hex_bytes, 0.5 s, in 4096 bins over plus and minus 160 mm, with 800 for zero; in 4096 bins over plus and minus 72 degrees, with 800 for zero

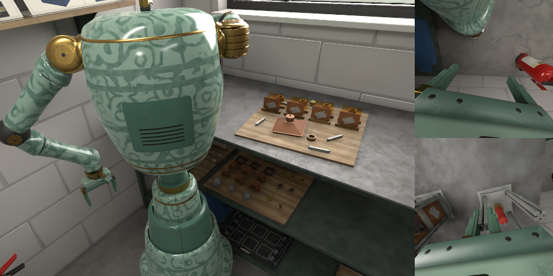R -140 484 1382, 2 100 -1, -61 0 -79, 16. L -509 851 892, -1 100 0, -74 0 -67, 110. Base. Camera 1497, -3 54 84, 100 6 0

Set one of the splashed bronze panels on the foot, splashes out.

8048027F5800800800B5B800800800800800800000800800800
